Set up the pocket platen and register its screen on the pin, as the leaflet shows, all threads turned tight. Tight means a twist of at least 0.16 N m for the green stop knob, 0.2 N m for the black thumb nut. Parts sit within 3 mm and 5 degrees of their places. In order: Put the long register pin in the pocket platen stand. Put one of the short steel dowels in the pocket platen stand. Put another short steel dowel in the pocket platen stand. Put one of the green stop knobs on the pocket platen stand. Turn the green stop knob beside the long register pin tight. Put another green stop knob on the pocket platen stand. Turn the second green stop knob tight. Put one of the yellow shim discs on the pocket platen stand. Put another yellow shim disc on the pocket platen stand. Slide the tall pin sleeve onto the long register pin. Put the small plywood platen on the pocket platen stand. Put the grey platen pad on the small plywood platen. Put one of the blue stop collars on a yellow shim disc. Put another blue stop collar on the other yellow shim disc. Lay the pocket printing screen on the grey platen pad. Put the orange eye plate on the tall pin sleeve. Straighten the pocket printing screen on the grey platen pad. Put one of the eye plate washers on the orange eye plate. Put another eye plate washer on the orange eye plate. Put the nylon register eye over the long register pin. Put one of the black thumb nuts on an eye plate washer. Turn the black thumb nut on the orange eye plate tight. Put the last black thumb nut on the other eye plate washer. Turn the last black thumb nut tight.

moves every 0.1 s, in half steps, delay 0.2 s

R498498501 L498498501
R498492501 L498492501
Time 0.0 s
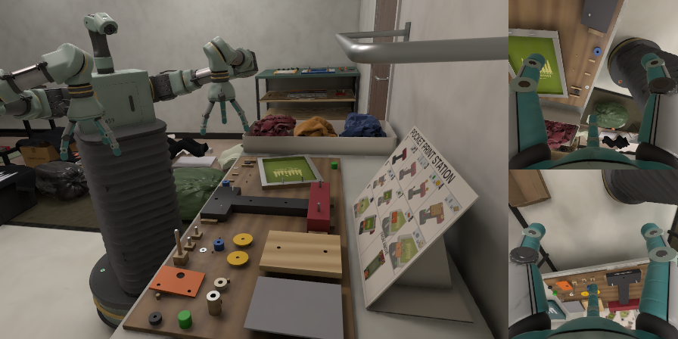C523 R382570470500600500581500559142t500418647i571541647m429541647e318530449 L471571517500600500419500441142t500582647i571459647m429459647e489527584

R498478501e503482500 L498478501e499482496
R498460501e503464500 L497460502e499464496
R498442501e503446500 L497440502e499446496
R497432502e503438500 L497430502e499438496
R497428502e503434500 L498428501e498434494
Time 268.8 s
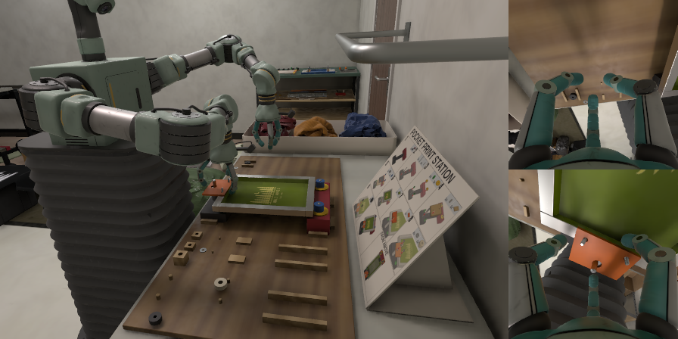C523 R469605479489597520464515408088t500449646i545527647m455526647e464543398 L509595536500600500514500401036t500526646i522487647m478487646e474512593

R497490499
R499480498
R504466492
R510458481499498498500
R525460459498496494500
R541468436497492491500
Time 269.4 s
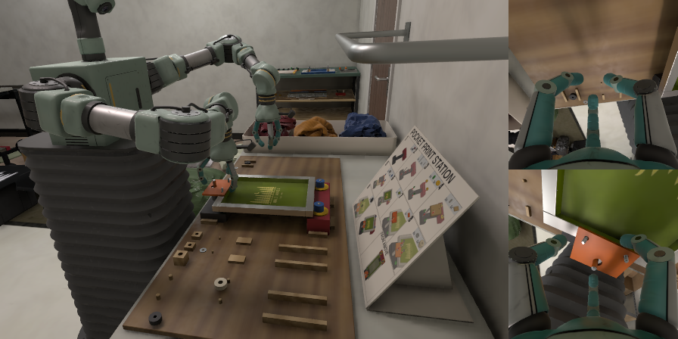C523 R470602478489597520464515408088t500449646i545526647m455526647e464541397 L509595536500600500514500401036t500526646i522487647m478487646e474512593

R553482417498490488500
R561492405498490488500
R566502399497490486500
R566506399495488487500
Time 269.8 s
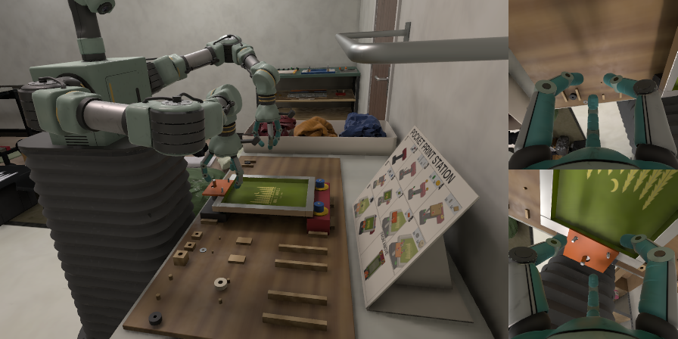C523 R476597469493598519468516406088t500449646i545526647m455526647e461535389 L509595536500600500514500401036t500526646i522487647m478487646e474512593

R566510399495488485500
R561514405495488487500
R554522421496492489500
R543532442497494491500
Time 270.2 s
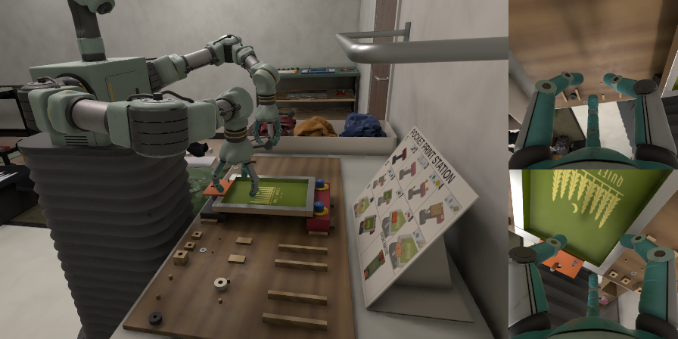C523 R487599454499599517475516404088t500449646i545526647m455526647e455533380 L509595536500600500514500401036t500526646i522487647m478487646e474512593

R526542467
R514544486
R503538497
R500528500
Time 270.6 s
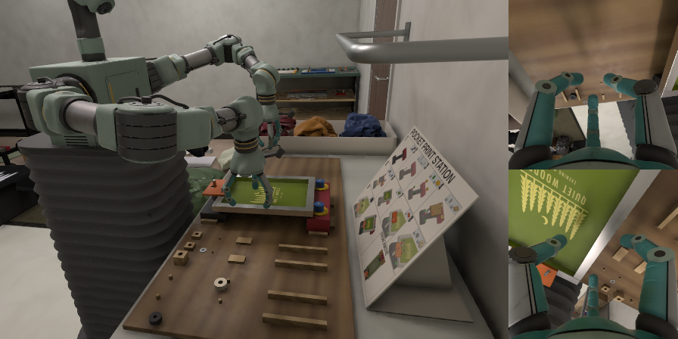C523 R494604445503599515479515403088t500449646i545526647m455526647e454535378 L509595536500600500514500401036t500526646i522487647m478487646e474512593

R499514503
R499506503
R498500507
R499498509
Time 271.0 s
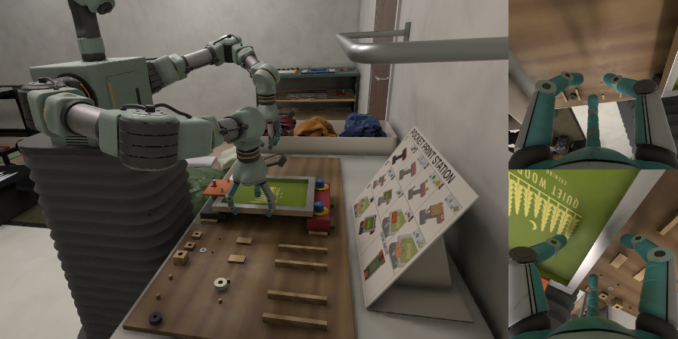C523 R494609445503599515479515403088t500449646i545526647m455526647e454538379 L509595536500600500514500401036t500526646i522487647m478487646e474512593

R500498511
R500498511
R499498509
R500498506
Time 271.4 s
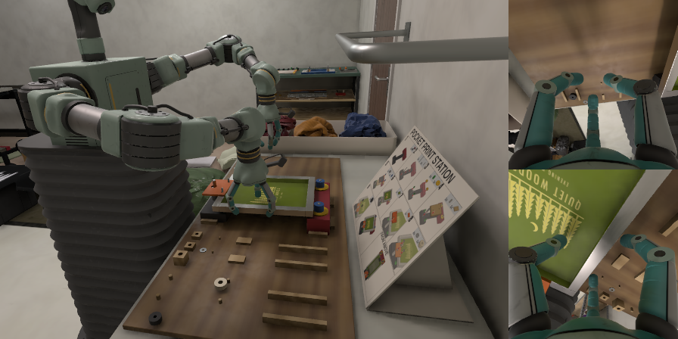C523 R494609446503599515479515403088t500449646i545526647m455526647e455538380 L509595536500600500514500401036t500526646i522487647m478487646e474512593

R499498504
Rm500498500
Ri500499500
Rm500497500
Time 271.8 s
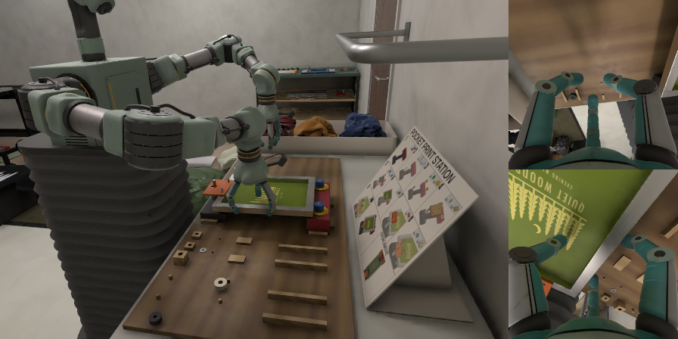C523 R495609447503599515479515403088t500449646i545527647m455528647e455538380 L509595536500600500514500401036t500526646i522487647m478487646e474512593

Ri499498500
hold
Rm500497500
Rm500496500
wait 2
Rm501497500
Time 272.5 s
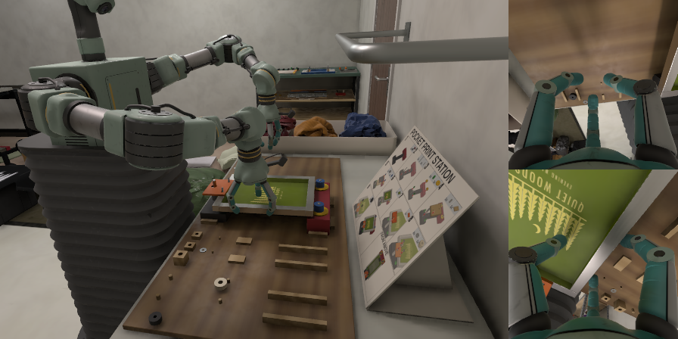C523 R495609448503599515479515403087t500449646i545526647m455526647e455538380 L509595536500600500514500401036t500526646i522487647m478487646e474512593

R496496499i500499500
R492496495
R483496494
R468498493
R450498497500504500500i500501500
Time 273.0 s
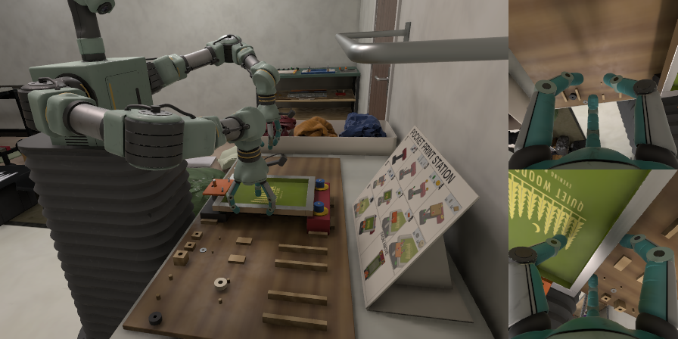C523 R494609447503599515479515403086t500449646i545525647m456525647e455538380 L509595536500600500514500401036t500526646i522487647m478487646e474512593

R436498504500506500500m500501500
R433498508500506500500m500502500
R440498509501506502500
R454498508
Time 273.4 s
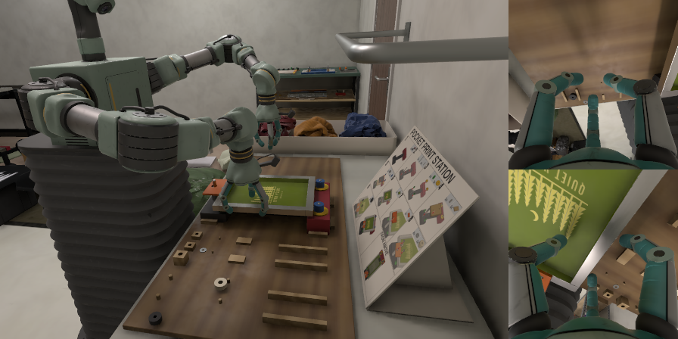C523 R487609447504599515478515404086t500449646i544526647m456524647e452538377 L509595536500600500514500401036t500526646i522487647m478487646e474512593

hold
R488498507
R496498508
R499498509
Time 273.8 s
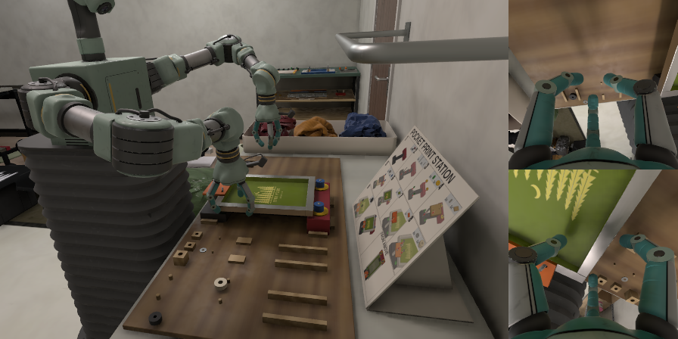C523 R481609449503599515476515404086t500449646i544526647m456525647e452539376 L509595536500600500514500401036t500526646i522487647m478487646e474512593

R499498509
R499498509
hold
R500498506
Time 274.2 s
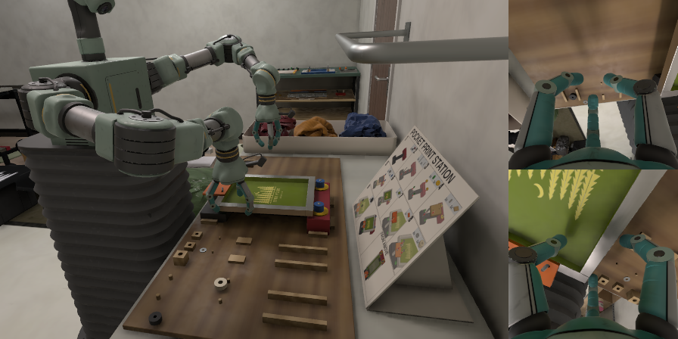C523 R481609450503599515475515404087t500449646i544526647m456526647e453539377 L509595536500600500514500401036t500526646i522487647m478487646e474512593

hold
hold
hold
Rm500497500
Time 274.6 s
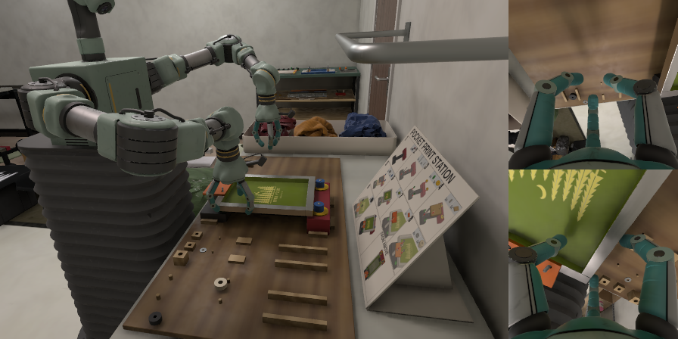C523 R481609451503599515476515404087t500449646i544526647m455527646e453539378 L509595536500600500514500401036t500526646i522487647m478487646e474512593

hold
hold
Rm500496500
hold
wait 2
